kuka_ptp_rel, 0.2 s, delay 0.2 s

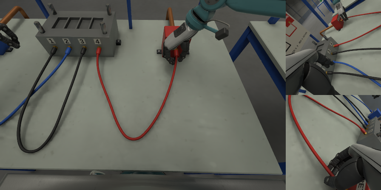R joints 110 31 -106 84 114 -60 -46, 550 -119 50, 6 -23 -97, -2 97 -23, 11, tips 15 33 124, 24 60 125, 7 59 125. L joints 40 69 5 101 98 -96 -31, 450 420 165, 0 0 -100, -65 76 0, 96, tips 15 12 123, 21 -104 125, 4 -107 125. Torso joints 231. Base. Head 1 59. Camera 168 1 419, 52 1 -86, 2 -100 0

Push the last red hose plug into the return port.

R: PTP_REL {A1 -0.17, A2 -0.31, A3 0.18, A4 -0.75, A5 0.16, A6 -0.25, A7 -0.40}
R: GRIP(0.0)
R: SET_thumb({thumb_x 0.1, thumb_y 2.1, thumb_z 0.1})
R: SET_index({index_x -0.4, index_y -2.7, index_z 0.3})
R: SET_middle({middle_x -0.1, middle_y -3.1, middle_z 0.1})
L: PTP_REL {A1 0.08, A2 -0.02, A3 -0.09, A4 -0.03, A5 -0.02, A6 0.00, A7 0.00}
